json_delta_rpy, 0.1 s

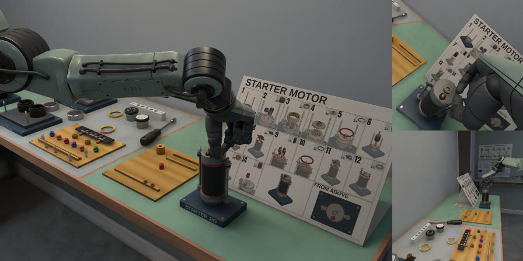R 735 98 153, -1 4 -100, 43 90 3, 0, tips 22 44 129, 25 67 131, 8 52 82, -13 50 73. Base. Camera 764 -689 580, -10 90 -42, 99 11 -1

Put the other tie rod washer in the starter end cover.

{"arm": {"position": {"x": -0.1, "y": -0.5, "z": -0.2}, "rotation": {"roll": 0.2, "pitch": 0.5, "yaw": -0.3}}}
